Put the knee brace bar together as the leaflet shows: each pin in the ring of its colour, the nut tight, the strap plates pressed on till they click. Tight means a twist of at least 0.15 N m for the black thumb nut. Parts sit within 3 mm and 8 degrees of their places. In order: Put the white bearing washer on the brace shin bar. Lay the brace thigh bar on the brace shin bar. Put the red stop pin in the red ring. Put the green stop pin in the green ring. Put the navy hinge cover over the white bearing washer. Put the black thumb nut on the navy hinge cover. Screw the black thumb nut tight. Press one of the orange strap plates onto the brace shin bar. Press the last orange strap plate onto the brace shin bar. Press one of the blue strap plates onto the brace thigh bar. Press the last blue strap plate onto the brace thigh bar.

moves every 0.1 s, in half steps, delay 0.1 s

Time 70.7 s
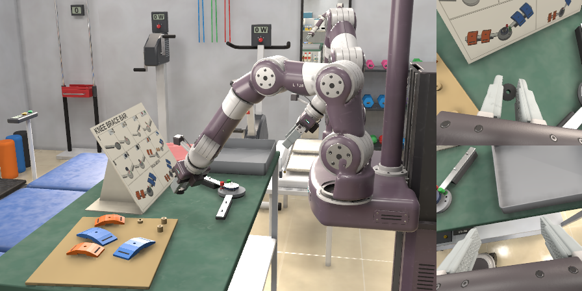C515 R561621702437577514522500598094e597514663 L473633619460572556582500558023e536541561

L586502569503520499500
L587502567503520499500
L587504567503518499500
L583506566501518498500
L578504563503518499500
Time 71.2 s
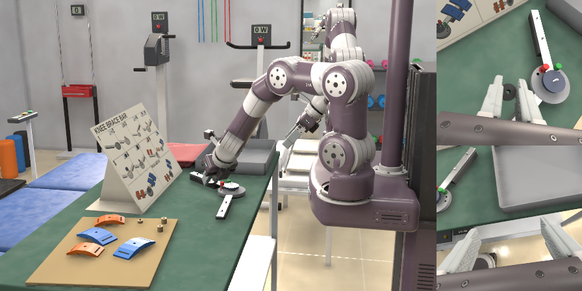C515 R561621702437577514522500598094e597514663 L496635637470572562590500543023e546542567

L566504550503516499500
L552500538502512501500
L534500526500508500500
L520498517
L512500508501504498500
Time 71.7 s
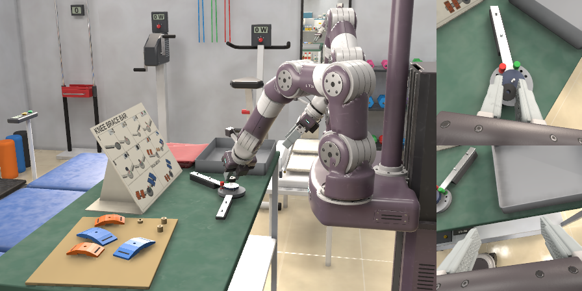C515 R561621702437576514522500598094e597514662 L511636650477572566595501532023e551544572

L506500501
hold
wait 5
L499498497
hold
hold
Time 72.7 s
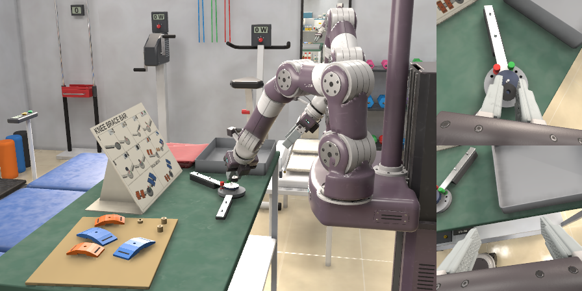C515 R561621702437576514522500598094e597514663 L512636651479572566595500530023e551544573

hold
L496502512
L493506523
L491508527498500499500
L491510522
L496510512
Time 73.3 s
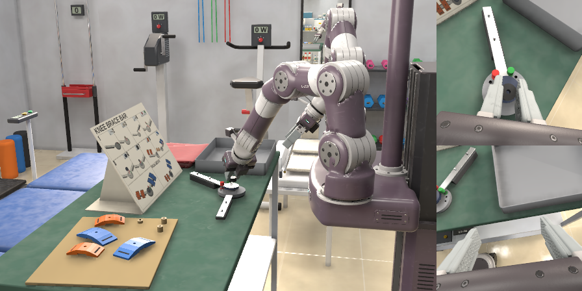C515 R561621702437576514522500598094e597514662 L511638656480573565595500530023e549546578

L499508502
L501508498
L501508498
L501506498
hold
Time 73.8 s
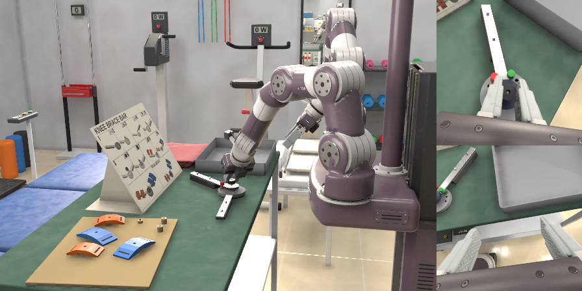C515 R561621702437576514522500598094e597514662 L510641657479573565595500530023e548548578

L501500498
hold
hold
L501500498500500500514
L501500498500500500511
hold
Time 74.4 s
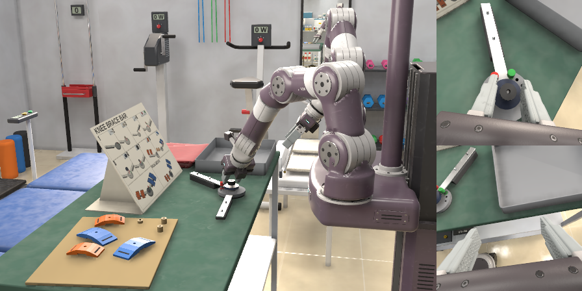C515 R561621702437576514522500598094e597514663 L510641657479573565595500530036e548549578

hold
L499490497
L499476497
R497498494499498497500 L497470480
R489498486500494496500 L493470449
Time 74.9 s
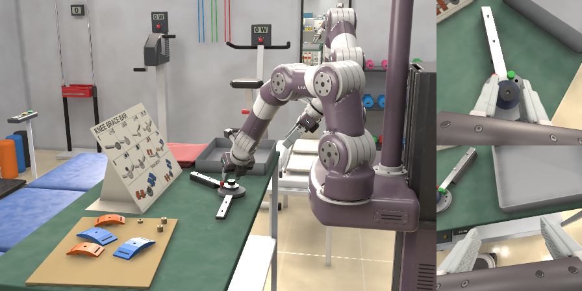C515 R561621702437577514522500598094e597514662 L510638656479573566595500530034e548547578

R474500473500488491500 L485480420498498499500
R459500458498480486500 L481494402496498498500
R448502448497474480460 L480508395495498497466
R443506446499472477460 L478514394494498499500
R441508445500470478467 L480516395496498500500
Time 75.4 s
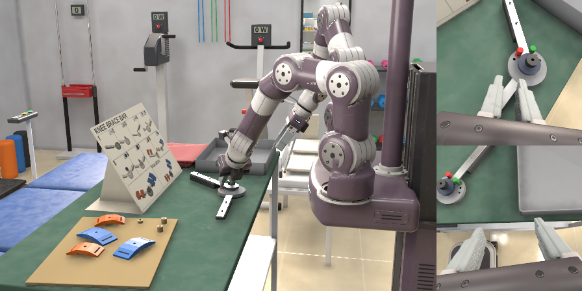C515 R551622692447585503505500600062e591512659 L506636633479574564595499532007e549539566

R440508442500470478500 L481520398496498500500
R440510442502470479500e471496494 L482522408496498500500e482494470
R439512444504470479500e474502493 L487520426e476492481
R441514445505470478500e473506491 L491516448496498498500e480496487
R441514445507470479500 L493512465
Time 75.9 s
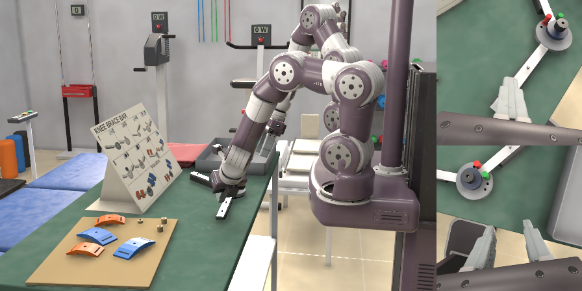C515 R535626677467594493477500597044e578511654 L502641611478576562594500533000e545537556

R441514445507470479500 L496506478
R441516445506470480500 L499502488
R442518447507470481500
R441520449509472482500e427518480 L501500498
R450518454510476485500
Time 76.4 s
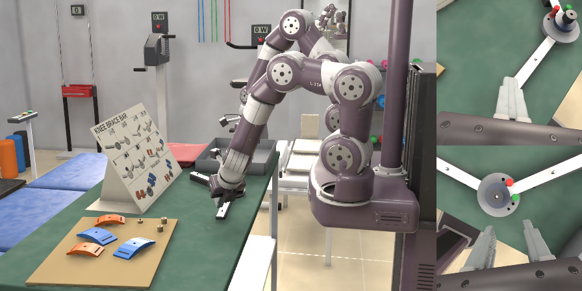C515 R519631663489599494450500587044e561515649 L501642607478577561594500534000e544538555

R460516464508480488500
R471512474506484492500
R482508482505490496500
R490504488502494496500
hold
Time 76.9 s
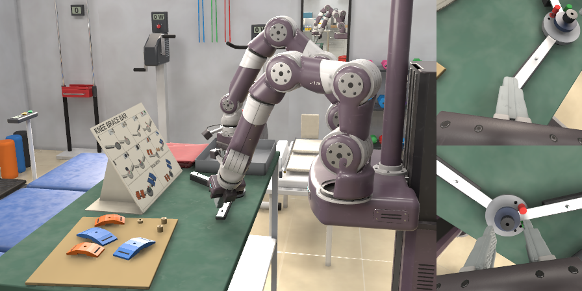C515 R511634655500600500438500579044e549519644 L501642607479577561594500534000e543537555

hold
R501500498
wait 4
L503498499
R502498501
hold
L503498499
